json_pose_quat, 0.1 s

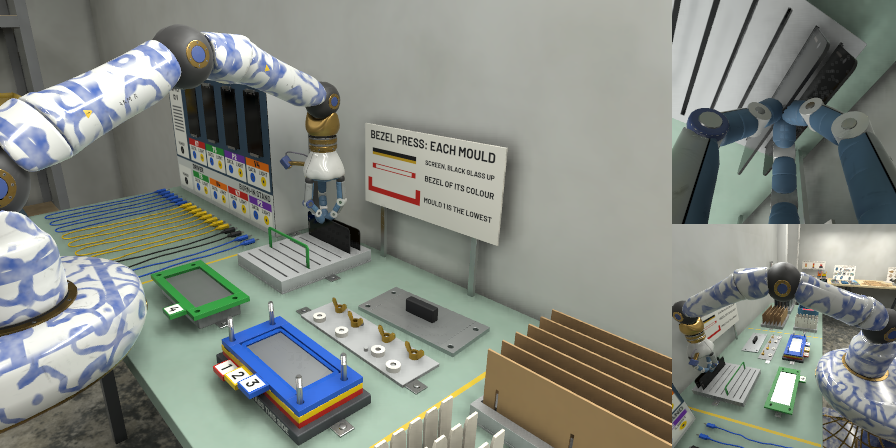R 658 176 88, -1 0 -100, 100 9 -1, 0, tips 0 -10 146, 5 4 145, -6 4 145. Base. Camera 96 -732 473, 51 78 -35, 83 -55 -2
{"arm": {"position": [0.658, 0.176, 0.088], "rotation": [0.004, -0.676, -0.737, 0.001], "gripper": 0.000, "thumb": [0.000, -0.010, 0.146], "index": [0.005, 0.004, 0.145], "middle": [-0.006, 0.004, 0.145]}, "base": [0.000, 0.000, 0.000]}

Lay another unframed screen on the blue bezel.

{"arm": {"position": [0.657, 0.174, 0.117], "gripper": 0.005, "thumb": [0.000, 0.005, 0.137], "index": [-0.012, -0.007, 0.132], "middle": [0.010, -0.006, 0.133]}}
